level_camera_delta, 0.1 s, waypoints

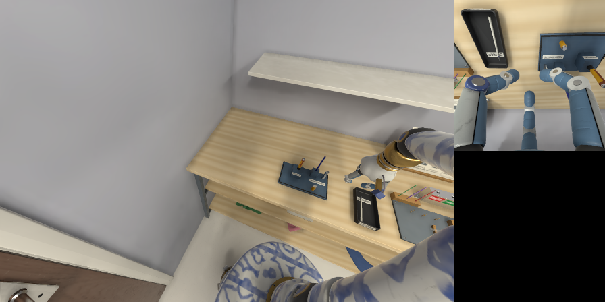R 476 515 322, 11 97 22, -58 -12 81, 36, tips 0 -26 146, 22 13 147, -22 13 146. Base. Camera 695, 0 74 67, 100 0 0

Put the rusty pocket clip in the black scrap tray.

R461491540498500501499t500500500i500500500m500500500 B500501499
